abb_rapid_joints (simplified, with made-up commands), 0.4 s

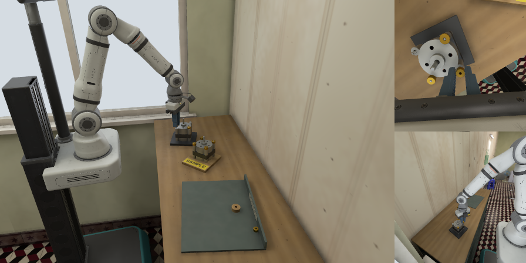R joints -7 13 127 0 40 -136, 451 52 109, 0 0 -100, -60 -80 -1, 15. Torso joints 538. Camera 237 -1171 735, 22 85 -48, 97 -25 -1
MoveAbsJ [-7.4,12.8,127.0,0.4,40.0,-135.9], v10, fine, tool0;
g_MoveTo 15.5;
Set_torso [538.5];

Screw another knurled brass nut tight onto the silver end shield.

MoveAbsJ [-7.5,13.4,127.6,0.3,38.6,-119.1], v20, fine, tool0;
g_MoveTo 0.3;
